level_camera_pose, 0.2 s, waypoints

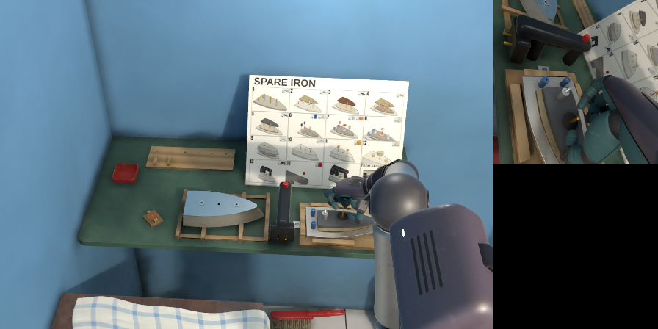R 244 1119 1040, -3 100 3, -72 -4 69, 20, tips 17 22 106, 17 71 108, 6 43 74, -10 40 66, -21 39 59. Base. Camera 2014, 0 67 74, 100 0 0
R561780510497600503428496569020t500500500i500500500m500500500r500500500l500500500 B500500500

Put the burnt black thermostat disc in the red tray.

R561782510497600503429496570019t500502500i500498500m500500499
